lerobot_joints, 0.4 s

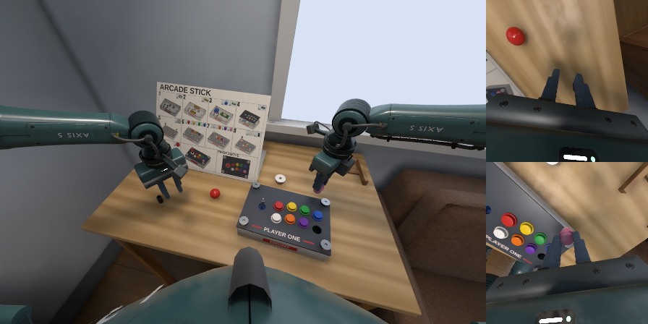R joints 102 47 -111 107 -86 75 17, 447 -208 115, 1 0 -100, 66 -75 0, 22. L joints 103 48 -117 110 -88 71 -81, 428 212 92, 0 -1 -100, -64 77 0, 27. Torso joints 362. Base. Camera 111 2 514, 72 2 -69, 3 -100 0
{"right_j1.pos": 101.5, "right_j2.pos": 47.1, "right_j3.pos": -111.0, "right_j4.pos": 106.6, "right_j5.pos": -86.3, "right_j6.pos": 75.3, "right_j7.pos": 16.5, "right_grip.pos": 20, "left_j1.pos": 102.5, "left_j2.pos": 48.1, "left_j3.pos": -116.5, "left_j4.pos": 110.0, "left_j5.pos": -87.5, "left_j6.pos": 70.9, "left_j7.pos": -80.6, "left_grip.pos": 25, "t1.pos": 362.3, "forward.pos": 0.0, "left.pos": 0.0, "turn_left.pos": 0.0}

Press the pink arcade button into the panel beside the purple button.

{"right_j1.pos": 101.9, "right_j2.pos": 52.4, "right_j3.pos": -111.8, "right_j4.pos": 126.8, "right_j5.pos": -91.5, "right_j6.pos": 75.7, "right_j7.pos": 31.3, "right_grip.pos": 15, "left_j1.pos": 102.5, "left_j2.pos": 48.1, "left_j3.pos": -116.6, "left_j4.pos": 110.0, "left_j5.pos": -87.6, "left_j6.pos": 70.8, "left_j7.pos": -80.5, "left_grip.pos": 24, "t1.pos": 362.3, "forward.pos": -0.1, "left.pos": 0.1, "turn_left.pos": 0.0}
